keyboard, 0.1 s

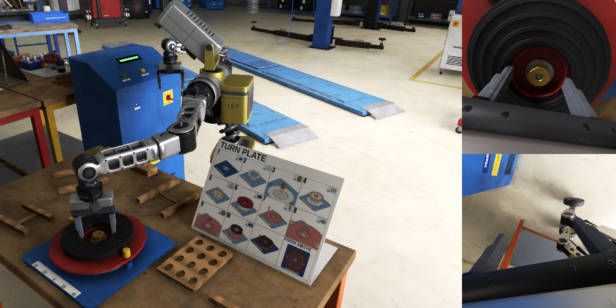R -300 611 1976, 0 100 1, 100 0 6, 104. L -377 717 919, 0 100 0, -98 0 -22, 79. Base. Camera 793, 1 45 89, 100 -1 0

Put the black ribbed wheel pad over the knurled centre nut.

L> f2 z31
